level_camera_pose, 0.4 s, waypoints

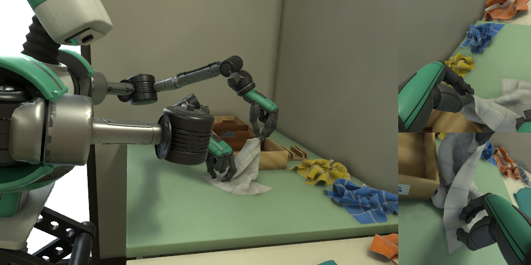R 70 363 864, -2 100 0, 92 2 -38, 17, tips 17 35 122, 23 67 124, 6 67 123, -10 40 61, -21 40 55. L 194 245 901, 0 100 0, -98 0 19, 0, tips 14 -38 125, 25 -47 125, 5 -49 125, -10 -43 56, -22 -41 51. Base. Camera 377, 1 26 97, 100 -4 0
R518591466498600500592502462017t500500500i500500500m500500500r500500500l500500500 L549561475500600500402500519000t500500500i500500500m500500500r500500500l500500500 B500500500

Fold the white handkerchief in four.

R519592466497600500592503462027t498491503i501501502m500500502r500500504l500499503 Lt503481493i496509497m500508496l501501501
